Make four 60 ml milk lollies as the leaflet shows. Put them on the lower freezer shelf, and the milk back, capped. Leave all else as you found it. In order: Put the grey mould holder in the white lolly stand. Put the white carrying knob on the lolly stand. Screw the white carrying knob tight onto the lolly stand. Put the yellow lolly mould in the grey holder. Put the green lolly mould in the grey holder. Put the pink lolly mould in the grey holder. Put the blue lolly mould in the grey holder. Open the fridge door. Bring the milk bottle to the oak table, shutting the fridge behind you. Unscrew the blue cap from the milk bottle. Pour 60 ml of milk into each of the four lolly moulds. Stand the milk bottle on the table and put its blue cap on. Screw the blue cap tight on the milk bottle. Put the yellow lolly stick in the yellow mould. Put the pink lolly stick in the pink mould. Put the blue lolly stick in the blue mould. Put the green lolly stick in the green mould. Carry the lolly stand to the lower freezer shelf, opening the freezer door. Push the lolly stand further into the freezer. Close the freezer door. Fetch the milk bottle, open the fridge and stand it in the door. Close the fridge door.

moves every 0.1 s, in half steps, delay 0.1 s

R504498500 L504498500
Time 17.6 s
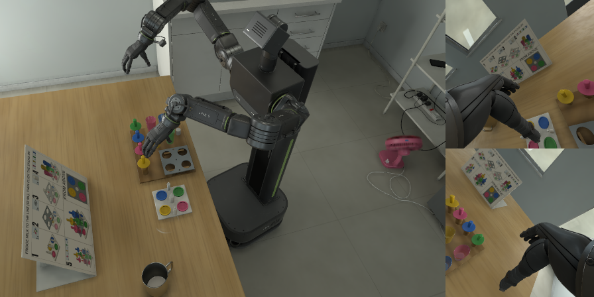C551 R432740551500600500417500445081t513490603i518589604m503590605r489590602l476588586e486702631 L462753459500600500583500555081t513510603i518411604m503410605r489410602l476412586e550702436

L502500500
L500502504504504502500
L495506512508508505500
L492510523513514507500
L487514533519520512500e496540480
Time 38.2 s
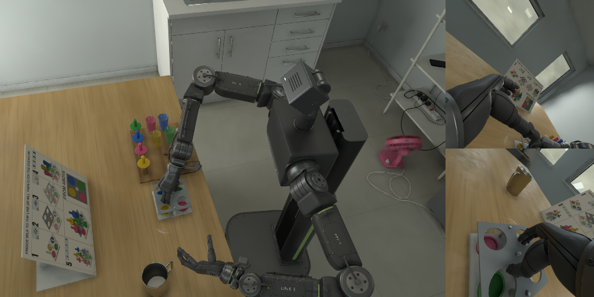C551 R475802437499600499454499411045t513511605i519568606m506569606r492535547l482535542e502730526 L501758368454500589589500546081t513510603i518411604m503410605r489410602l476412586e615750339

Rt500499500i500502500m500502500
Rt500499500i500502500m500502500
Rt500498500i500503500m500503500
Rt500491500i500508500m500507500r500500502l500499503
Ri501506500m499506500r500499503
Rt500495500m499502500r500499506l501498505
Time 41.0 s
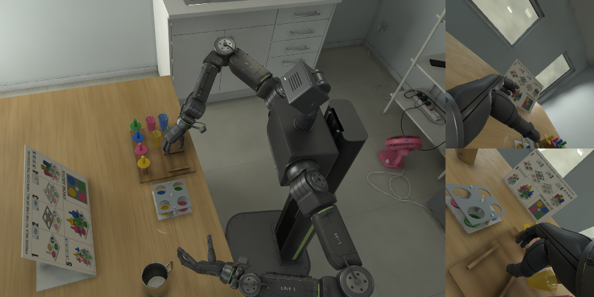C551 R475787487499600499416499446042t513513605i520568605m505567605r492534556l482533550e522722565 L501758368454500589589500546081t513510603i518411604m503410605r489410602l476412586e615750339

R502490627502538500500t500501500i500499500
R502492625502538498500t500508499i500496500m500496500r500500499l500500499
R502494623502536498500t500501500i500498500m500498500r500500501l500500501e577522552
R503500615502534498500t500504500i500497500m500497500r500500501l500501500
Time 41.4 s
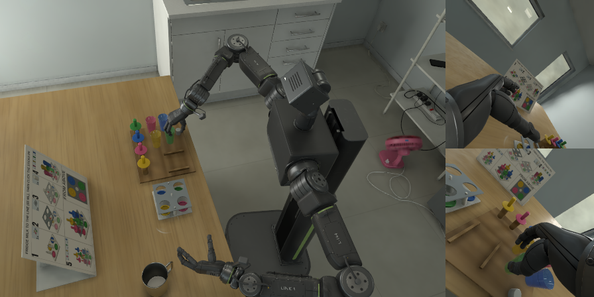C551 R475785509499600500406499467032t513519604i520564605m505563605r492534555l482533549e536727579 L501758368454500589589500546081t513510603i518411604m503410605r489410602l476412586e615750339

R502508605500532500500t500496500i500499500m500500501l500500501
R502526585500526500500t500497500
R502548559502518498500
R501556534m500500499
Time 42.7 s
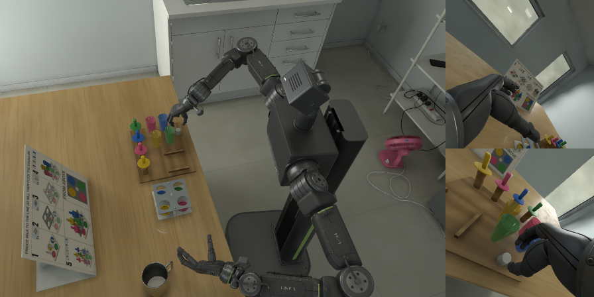C551 R475797529499600500401499487034t513516604i520562605m505563605r492534556l482533550e548735586 L501758368454500589589500546081t513510603i518411604m503410605r489410602l476412586e615750338

R500542502t500502500i500498500m500498500
R500544502t500504500i500496500m500496500
R502538500t500504500i500496500
R502526500t500504500i500496500m500496500
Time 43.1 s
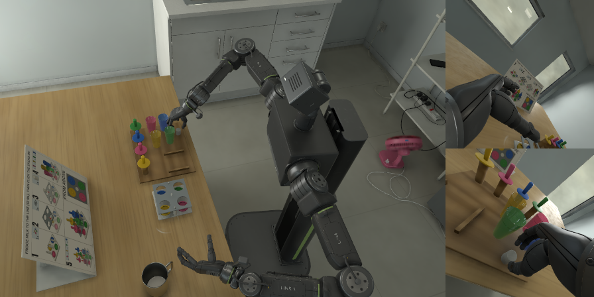C551 R474804529501600500401501487030t513518604i520561605m505561605r492534556l482533550e546736585 L501758368454500589589500546081t513510603i518411604m503410605r489410602l476412586e615750338

Rt500503500i500496500m500496500
Rt500503500i500496500m500496500
Rt500503500i500496500m500496500
Rt500504500i500495500m500496500
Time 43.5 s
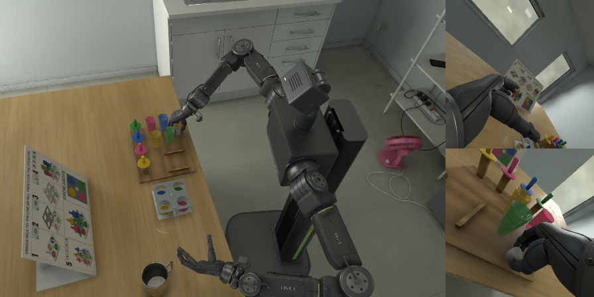C551 R474807529501600500401501487021t513522604i520556605m505556605r492534556l482533550e545736585 L501758368454500589589500546081t513510603i518411604m503410605r489410602l476412586e615750338

Rt500499500i499500500m500496500
Rt500501500i500499500m501500500
Rt500506499i499497499m500499499r500500499l500500499
R502500500t501511498i500494499m500498499r500500497l501500498
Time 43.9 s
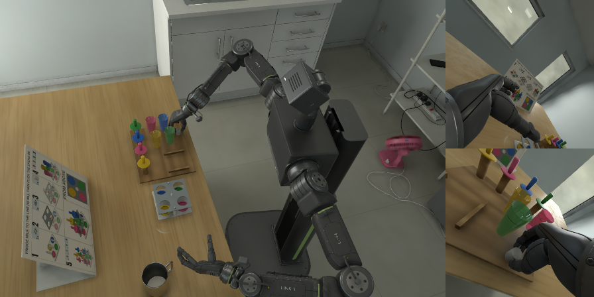C551 R474807529500600500401500487020t513521605i520554606m505553605r492534556l482533550e545736585 L501758368454500589589500546081t513510603i518411604m503410605r489410602l476412586e615750338

R502498500i499495499
R502484500i499494499m500496499l501500498
R502468500i499494498r500500498l501500498
R502446500r500500498
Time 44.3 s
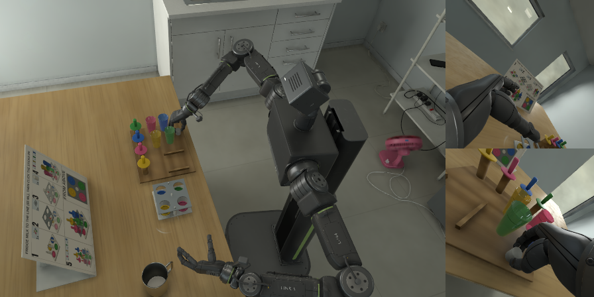C551 R474806529500600500401500487018t512523605i520554606m505554605r492534553l483533548e545736585 L501758368454500589589500546081t513510603i518411604m503410605r489410602l476412586e615750338

R502432500t501510497m500496498r500500498l500500498
R503424494500496500500r500500498l500500498
R502424484500490500500t501511497i499494498m499495498r500500498
R502426464500480500500t502512497i499493498r500500498l500500498
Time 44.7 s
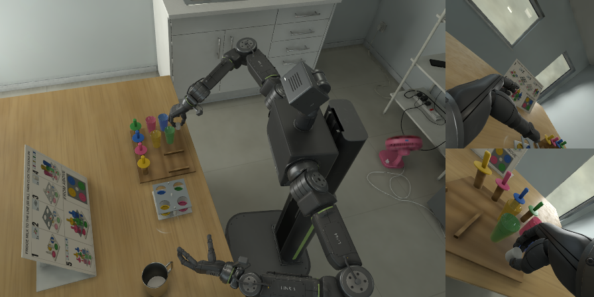C551 R474796529500600500401500487017t512523604i520553605m506553605r492534551l482533546e548735586 L501758368454500589589500546081t513510603i518411604m503410605r489410602l476412586e615750338

R501430444500470500500r500501498l500501498
R504446420500460500500
R503464404500450500500
R503484390500442500500
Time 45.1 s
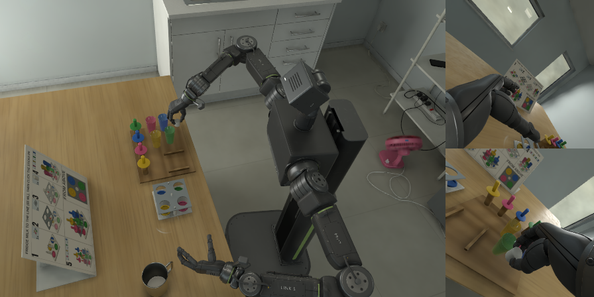C551 R475784520500600500404500471017t513523604i520553605m505553605r492534548l482534544e545731584 L501758368454500589589500546081t513510603i518411604m503410605r489410602l476412586e615750338

R503498384500438500500r499501499l500501499
R504506380498438500500
R504508378498438500500e422478436
R504510378498436500500e421482428
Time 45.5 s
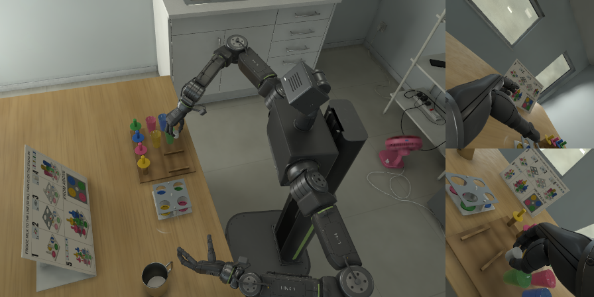C551 R475782500501600501421501439017t513523604i520553605m505553605r491535547l482535543e533727577 L501758368454500589589500546081t513510603i518411604m503410605r489410602l476412586e615750338

R502510378498436500500e423488424
R502510380498436500500e426500418
R502510380498438502500e427510408
R504510380498438502500e433520407
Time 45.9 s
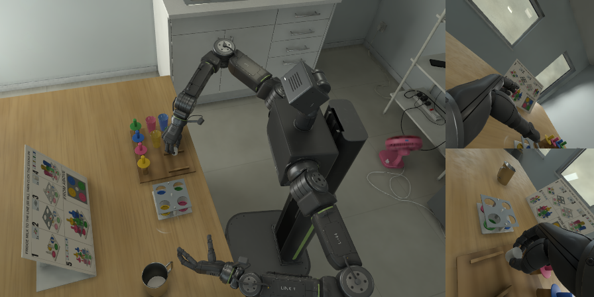C551 R475784478501600501450502413017t513523604i520553605m505553605r491535547l482535543e519724563 L501758368454500589589500546081t513510603i518411604m503410605r489410602l476412586e615750339

R504512380498436500500e436528397
R504512378498436500500
R504512380498438500500
R505516392498444502500
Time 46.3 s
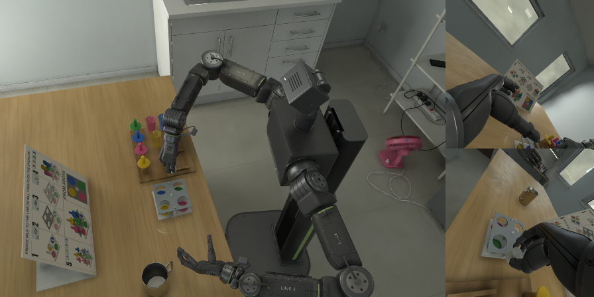C551 R475786457501600502487502401017t513524604i520553605m505553605r491535547l482535543e508728545 L501758368454500589589500546081t513510603i518411604m503410605r489410602l476412586e615750339

R505522408498452502500
R504524438498466500500
R502522464498480500500
R501514486
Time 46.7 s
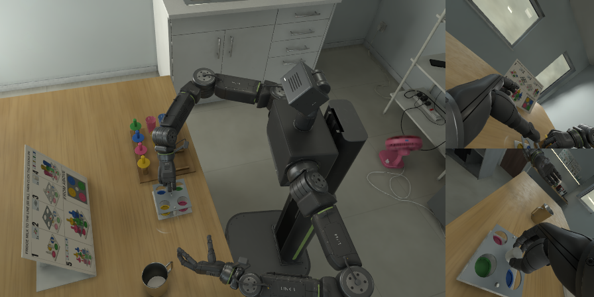C551 R476790439501600501519501402017t513524604i520553605m505553605r491535547l482535543e502737526 L501758368454500589589500546081t513510603i518411604m503410605r489410602l476412586e616750339

hold
hold
hold
R502500502
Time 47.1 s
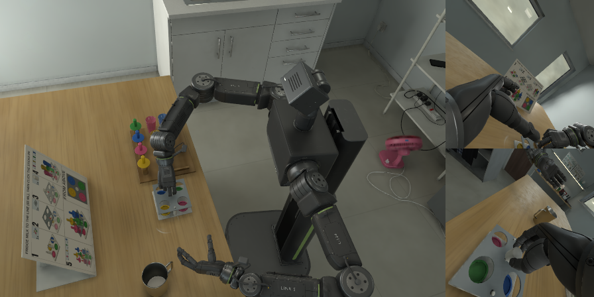C551 R476791437501600501521501402017t513524604i520553605m505553605r491535547l482535543e501738525 L501758368454500589589500546081t513510603i518411604m503410605r489410602l476412586e616750339

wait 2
R500500504498500502500
R500502504
R500504504498500500500t501512497r500501499
R502506504498500500500
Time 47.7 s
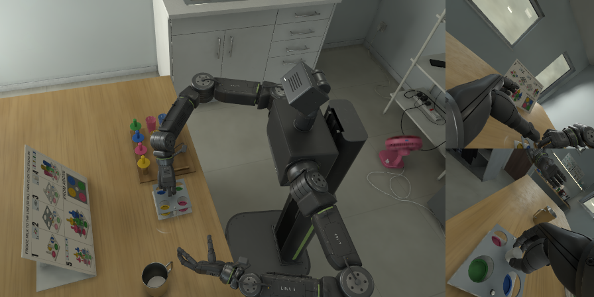C551 R476792437500600500521500402017t513524604i520553605m505553605r491535547l482535543e501738525 L501758368454500589589500546081t513510603i518411604m503410605r489410602l476412586e615750339

R502506504
R502508502498500500500
R502510502
R502510502
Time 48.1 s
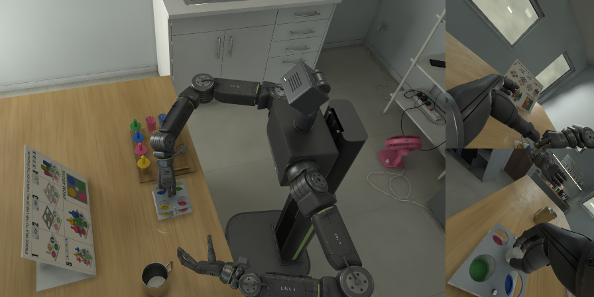C551 R476793438500600499521499402017t512524604i520553605m505553605r491536547l482535542e502740526 L501758368454500589589500546081t513510603i518411604m503410605r489410602l476412586e615750339

R502510502
R502510502e499500494
R502508502
hold
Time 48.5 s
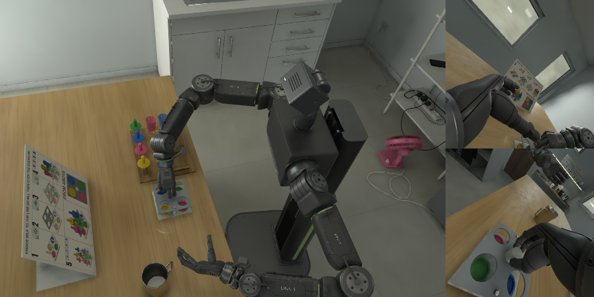C551 R476795438501600499521499402017t512524604i520553605m505553605r491536547l482535542e502741526 L501758368454500589589500546081t513510603i518411604m503410605r489410602l476412586e615750339

R502502502
hold
hold
R502504502500516500500t501516495i498490497m501494498
R502504502500536500500t501517495
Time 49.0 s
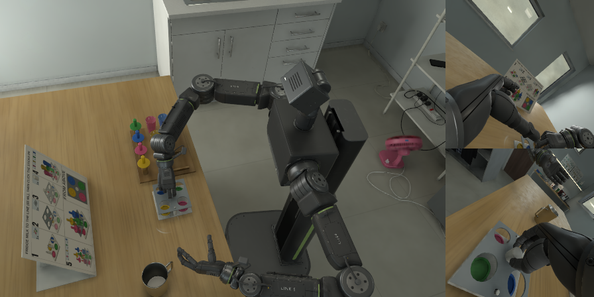C551 R476796438500600499520499402017t512524604i520553605m505553605r491536547l482535542e502740525 L501758368454500589589500546081t513510603i518411604m503410605r489410602l476412586e615749339

R502504502500564500500m500494498
R502504502500586500500t503517495e505420509
R502504502500598498500
R502504502498598498500e505436486
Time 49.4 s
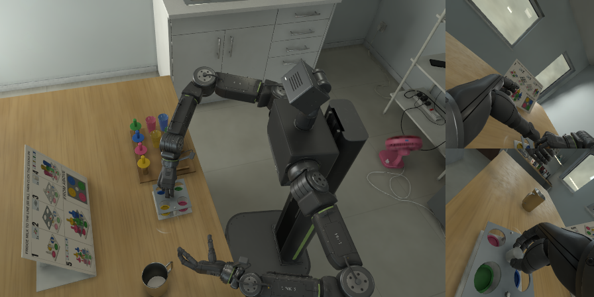C551 R476796438500600500473500404016t511524604i520553605m505553605r491536547l482535542e502728527 L501758368454500589589500546081t513510603i518411604m503410605r489410602l476412586e615749339

R502504502498600498500
R502504502498606500500
R502504502498614500500t505516495
R502504500500620502500e492510435
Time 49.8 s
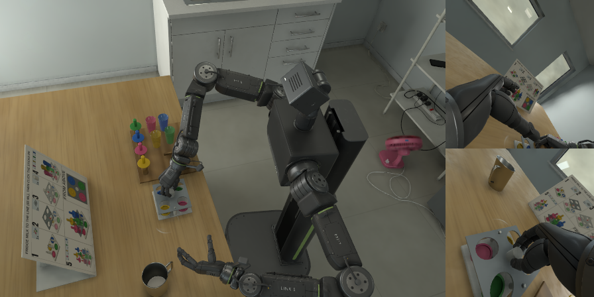C551 R476796438501600499421501438016t511524604i520553605m505553605r491536547l482535542e502725524 L501758368454500589589500546081t513510603i518411604m503410605r489410602l476412586e615750339

R502504500500620500500e496498413
R502504500500620500500e507470392
R502504500502614500500e518452379
R502502500502600502500t505517495e523456388
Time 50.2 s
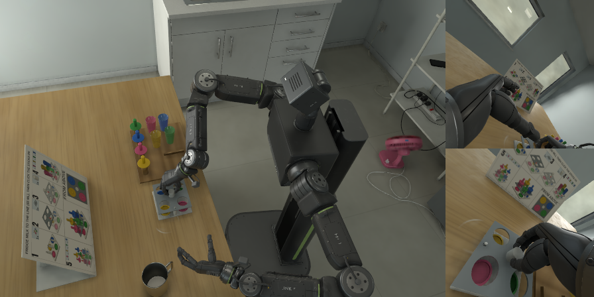C551 R476796438502600498400502497016t511524604i520553605m505553605r491536547l482535542e502724513 L501758368454500589589500546081t513510603i518411604m503410605r489410602l476412586e615750339

R502502500502576502500t503511498i499494499m500496499
R502502500502546500500t501502500i500499500m500499500
R502502500500514500500t500499500i500501500m500501500
R502504500500478500500t501499500i500502500m500501500e506480501
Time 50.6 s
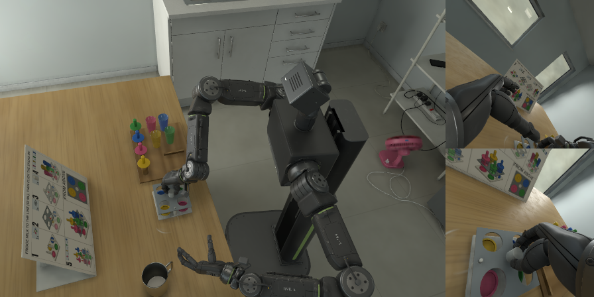C551 R475796438501600499407501538019t510522605i520553606m505554605r491536547l482535542e505719498 L501758368454500589589500546081t513510603i518411604m503410605r489410602l476412586e615750339

R502502502500444502500t501498500i500502500m500502500
R502500502500414502500t501498500i500503500m500502500e489496567
R504498502500396500500t501495500i500506500m500506500r500499502l500500501e478534602
R502498504498386500500t501497500r500499503l500499504e479554614
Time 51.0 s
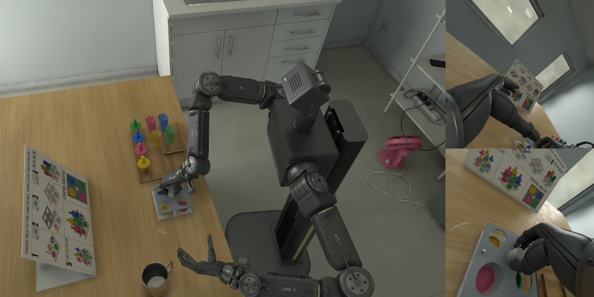C551 R476796437500600499400501503023t511520605i520556606m505556605r491536547l482535542e505716503 L501758368454499589589500546081t513510603i518411604m503410605r489410602l476412586e615750339

R501498506498382502500r500498506l500499503
R500498504498382504500t501500500r500500504l501499505
R502498502498384502500r500500502
R502498502498392502500r500500502l501499503
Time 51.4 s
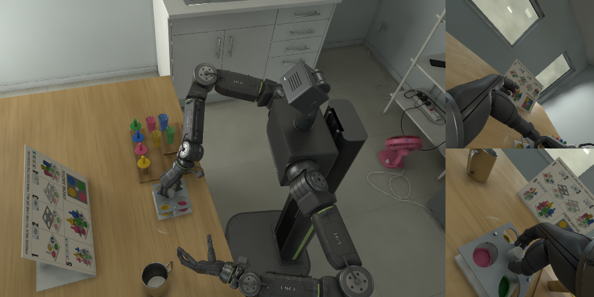C551 R476797438501600500423501437030t512518605i520560606m505561605r491534552l482533547e502722521 L501758368454500589589500546081t513510603i518411604m503410605r489410602l476412586e615749339

R500496502496400502500
R498496502496402502500r500500502l500500501e495564530
R498496502496402502500l500500501
R498498504496396500500t500505500i500494500m500495500r500500502
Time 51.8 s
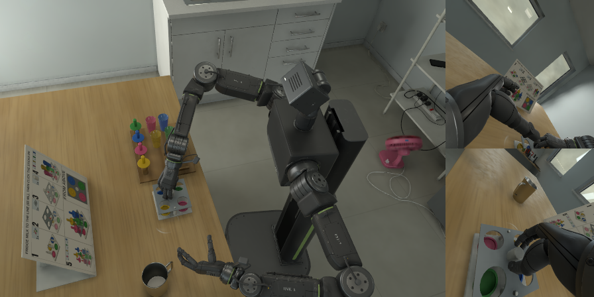C551 R476797438500600501474501403030t512518605i520561606m505561605r492534554l482533550e503725526 L501758368454500589589500546081t513510603i518411604m503410605r489410602l476412586e615750339

R500498502496390500500
R504498500496396500500t500505500i500494500m500495500
R506496501496416500500t500505500i500498499m500495500
R504496502498444500500t500504500
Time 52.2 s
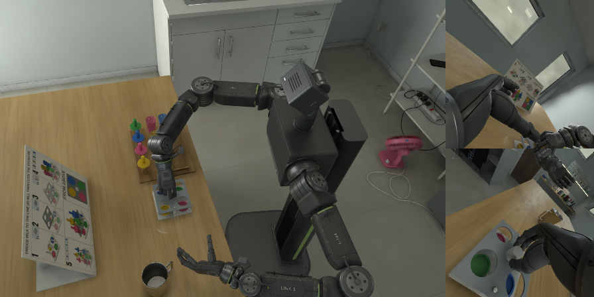C551 R475796438500600499536499407021t512522605i520555606m505555605r492534556l482533550e501742524 L501758368454500589589500546081t513510603i518411604m503410605r489410602l476412586e615750339

R502496502500470500500t501506498i499495499m500498499r500500499l500500499
R502498502t501513496i499492498m500496497r500500497l500500498
Rt500515495i499491498m500495497l501500498
R502498502500508502500i499490497m500493497r500500498l501500498
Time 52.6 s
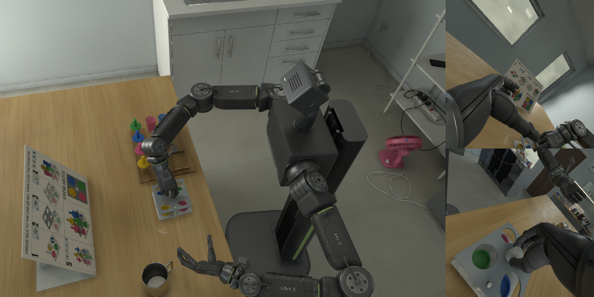C551 R475796438501600499553498415017t513524604i521554605m505554605r492534553l482533549e501745518 L501758368454500589589500546081t513510603i518411604m503410605r489410602l476412586e616750339

R502500502500524500500r500500498l501500498e500486518
R502500502500552500500i498491498m500494498r500500498
R502500504502586500500t501515496r500500498l500500498
R500500504500606500500t502516495m500493498r500500498l500500498
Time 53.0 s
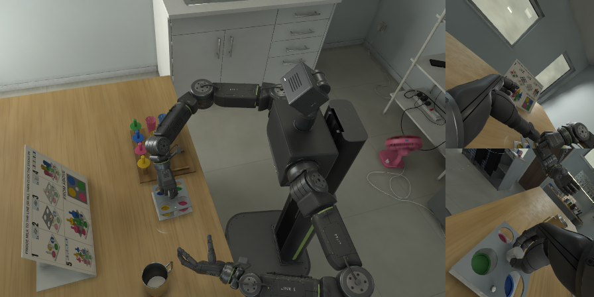C551 R476796437500600499535499406017t511524604i521553605m505554605r492534552l483533547e501743521 L501758368454500589589500546081t513510603i518411604m503410605r489410602l476412586e616750339

R502500502498610500500t503517494i498490497r500500498e507414531
R502500502498604500500t503516495r500500498l500501498
R504500502498600498500r500501498e507426493
R504500502498598498500i498491497e501476488
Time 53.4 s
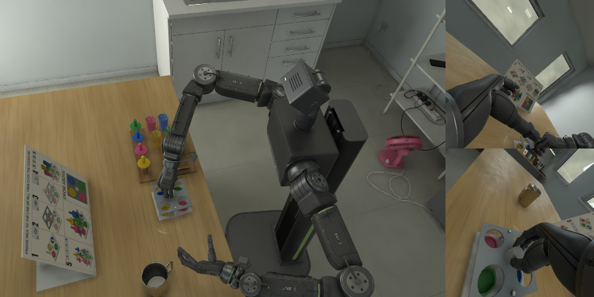C551 R475796438500600500470500404016t512524604i521553606m506553605r492534549l482533544e502729527 L501758368454500589589500546081t513510603i518411604m503410605r489410602l476412586e615750339

R502500502498604500500
R502500502498614500500t504515495m499493497r500501499l500501499
R502500502498624500500e492510439
R502500502500630500500t504515495e494502415
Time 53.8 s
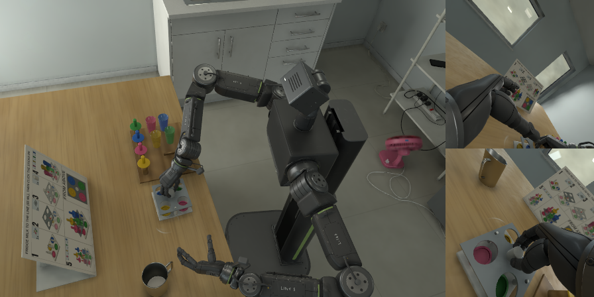C551 R476796438502600499414501450016t512524604i521553605m505553605r492535548l482535543e502727522 L501758368454500589589500546081t513510603i518411604m503410605r489410602l476412586e615750339

R502500500500624500500t504517495r499501499e503478392
R502498500502608500500i498491497e513456389
R502498502502584500500t502511497i499494498m500496498e520450401
R502498502502552500500t501502500i500499500m500499500r501500500e517464431
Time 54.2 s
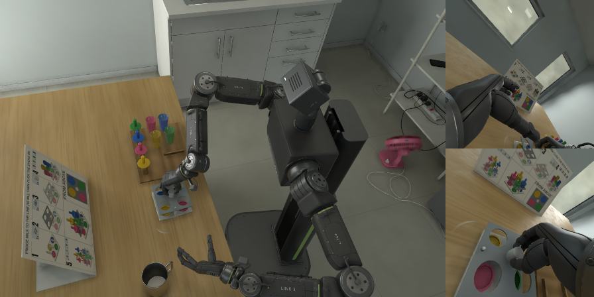C551 R475796438501600498401501514017t511524604i521553605m505553604r491536547l482535543e503721505 L501758368454500589589500546081t513510603i518411604m503410605r489410602l476412586e615750339

R502498502502516500500t500499500i500501500m500501500
R502498502502476500500t501499500i500502500m500502500e503482506
R502500502500438500500t501499500i500503500m500502500
R504500502500406500500t501498500i500503500m500503500e488516583
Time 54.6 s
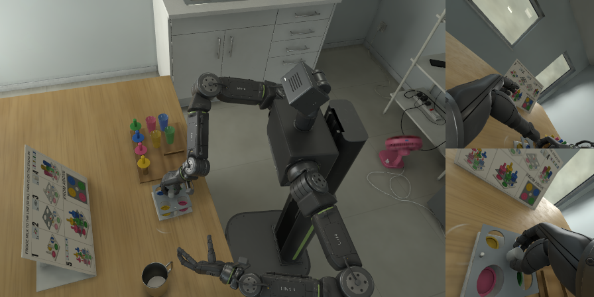C551 R475796437500600499401500513021t511521605i521554605m505555605r492536547l482535543e504718502 L501758368454500589589500546081t513510603i518411604m503410605r489410602l476412586e615750339

R504498504500386502500t501496499i500506500m500505500r499499501l500499502
R502498504500374502500t501496500r499499503
R502498504498376502500t501498500i499503500r500497504l500499505
R504498504498386502500r500499505e505494549
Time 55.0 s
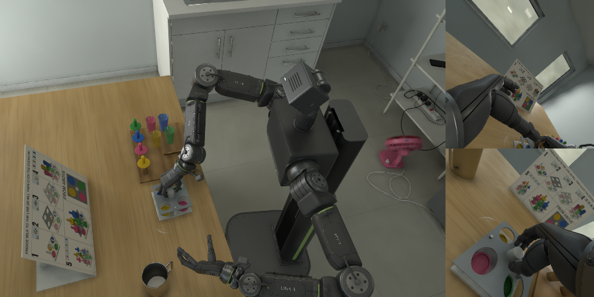C551 R476797438501600500420501440030t512517604i520561605m505560605r492534550l482534545e503720520 L501758368454500589589500546081t513510603i518411604m503410605r489410602l476412586e615749339

R502498502498400502500m501501501
R498496500498408502500r500501503e497530528
R496496500496410502500r500500502l500500501e490588539
R498498502496408500500m500499500r500500502l501499502
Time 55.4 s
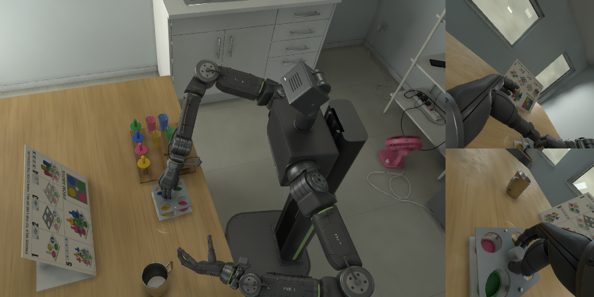C551 R476796437500600501467501405031t513517604i520561605m505561606r492534554l482533548e503724526 L501758368454500589589500546081t513510603i518411604m503410605r489410602l476412586e615750339

R499498506496398500500t500505500i500495500m500494500
R502498504498386498500
R504498500496392500500i500495500m500494500
R506496501496414500500t500504500i500499500m500496500
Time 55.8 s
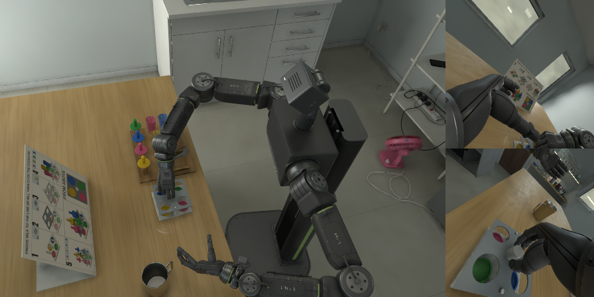C551 R475796438500600501523500403023t513522604i520558606m505556606r492534555l482532550e502739526 L501758368454500589589500546081t513510603i518411604m503410605r489410602l476412586e615750339

R506496503498446500500t500504500i500501500m500500499
R504496504t500501500i500498500m500498499
R502496502500490500500t500506498i500495499m500495498r500500499l500500499
R502498502t501512496i499491498m500491497r500500497l500500498
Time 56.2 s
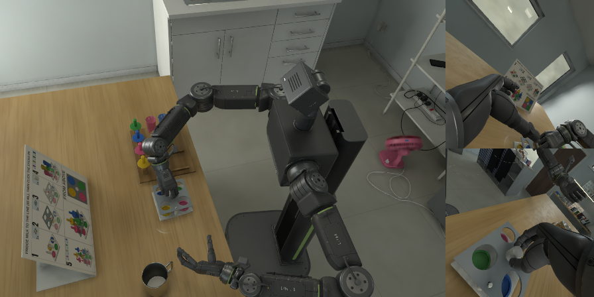C551 R476796438501600499552499415020t513523605i520556606m505554605r492534555l482532550e501745518 L501758368454500589589500546081t513510603i518411604m503410605r489410602l476412586e616750339

R502498502500498502500t501514496
Rt500511497i499495499m499494498l501500498
Rr500500498l501501498
R502498502500500500500r500500498
Ri499495498r500500498l500500498
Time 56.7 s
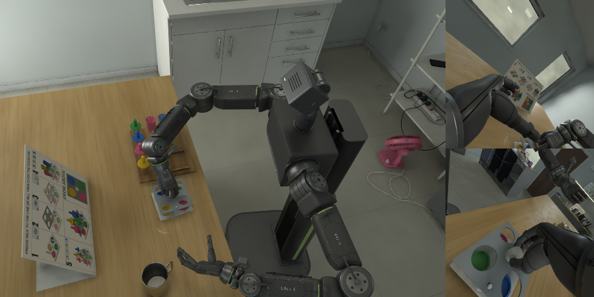C551 R476796438500600499553499415017t513524604i520555606m505552605r492534551l483533546e501745518 L501758368454500589589500546081t513510603i518411604m503410605r489410602l476412586e616750339

hold
R502498502500510500500r500500498l500500498
R502500502500526500500
R502500502500556500500e502480542
R502500502500590500500r500501498l500501499
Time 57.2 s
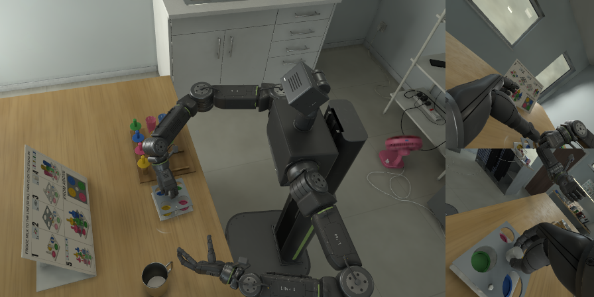C551 R475796438500600499548499412017t512524604i520554605m505552605r492534549l482533544e501744519 L501758368454500589589500546081t513510603i518411604m503410605r489410602l476412586e615750339

R502500502500608500500t502512497e505434551
R502500502498610500500t502514496i499494499m500494498
R502500502496604500500t502516495i499493498m500492497r499501499l500501499
R504500502496600498500
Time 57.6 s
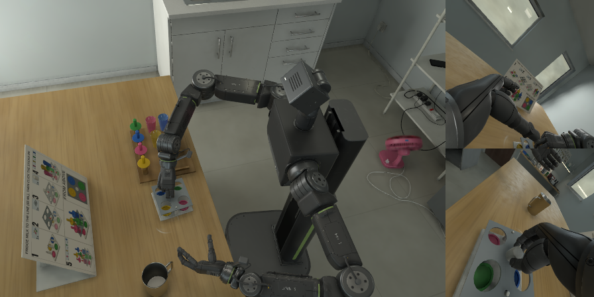C551 R475796438499600501483501401017t512524604i520554605m505552605r492535548l482534543e502730528 L501758368454500589589500546081t513510603i518411604m503410605r489410602l476412586e615749339

R504500500496600498500m500493497
R504498500498608498500i499493498r500501500
R502498500498618500500
R502498500498626500500e493512433
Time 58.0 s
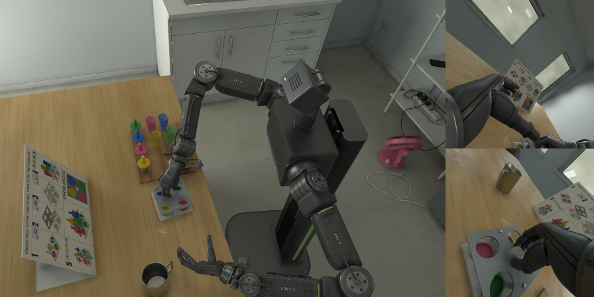C551 R476796438501600500435501424016t511524604i520554605m505552605r491535547l482535543e503724525 L501758368454500589589500546081t513510603i518411604m503410605r489410602l476412586e615749339

R500498500500630500500e495510411
R502498498500622500500e504484398
R502498498502606500500e515462393
R502498500502578502500t502508498i499497499m500496499e519456409
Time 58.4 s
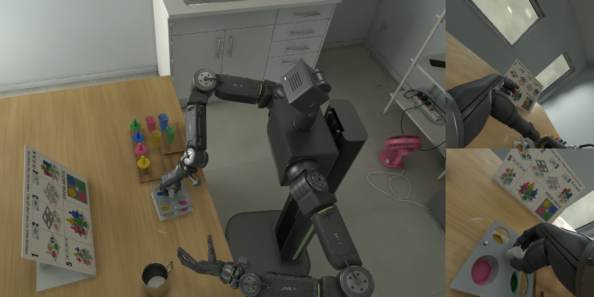C551 R476796438501600498401501489016t511524604i520554605m505552605r491536547l482535543e502724512 L501758368454500589589500546081t513510603i518411604m503410605r489410602l476412586e615750339

R502498502502546500500t501500500i500501500m500499500e516468439
R502498502502508500500t500499500m500501500
R502498504502468500500t501499500i500502500m500502500e503484514
R502498502500430500500t501499500i500502500m500502500
